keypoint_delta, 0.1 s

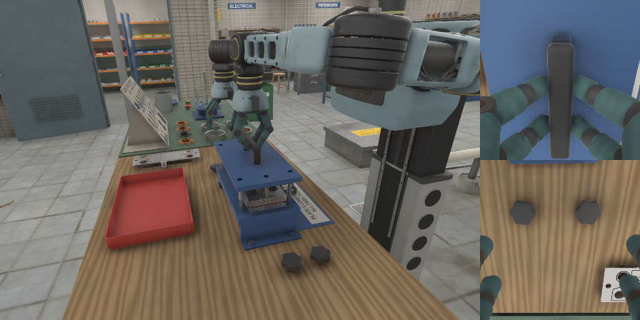R -53 264 899, 1 100 0, -97 1 -26, 103, tips 19 -59 131, 19 59 131, -19 59 131, -19 -59 131. L 20 248 660, 0 100 0, 97 0 26, 11, tips 19 14 130, 19 -13 131, -19 -13 131, -19 14 131. Base. Camera 1291, -1 41 91, 100 3 0

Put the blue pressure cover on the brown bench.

R501500500503500502495500499t500500500i500500500m500501500r500500500 L498485473490499496510499502t500474487i500536476m500535477r500462476 B500500500
